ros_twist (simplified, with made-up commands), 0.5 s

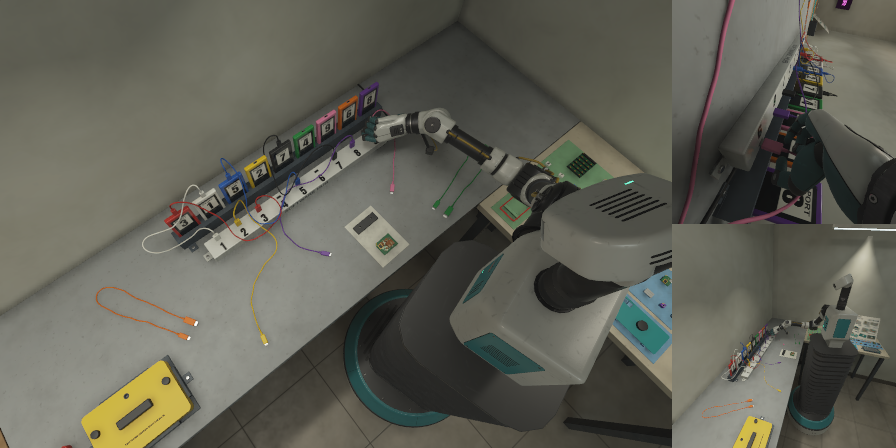R 551 -380 70, 85 -19 -49, 24 97 6, 12, tips 17 28 106, 18 66 108, 7 44 74, -10 40 64, -21 39 59. Base. Camera 180 305 1143, 22 -31 -93, -80 -60 1

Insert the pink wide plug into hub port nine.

twist: {linear: {x: 0.001, y: 0.000, z: 0.009}, angular: {x: -0.03, y: -0.01, z: -0.01}}
gripper: {position: 0.012}
thumb: {thumb_x: 0.000, thumb_y: 0.000, thumb_z: 0.000}
index: {index_x: 0.000, index_y: 0.000, index_z: 0.000}
middle: {middle_x: 0.001, middle_y: 0.000, middle_z: 0.002}
ring: {ring_x: 0.000, ring_y: 0.000, ring_z: 0.002}
little: {little_x: 0.000, little_y: 0.000, little_z: 0.000}
cmd_vel: {linear: {x: 0.000, y: 0.000}, angular: {z: 0.000}}
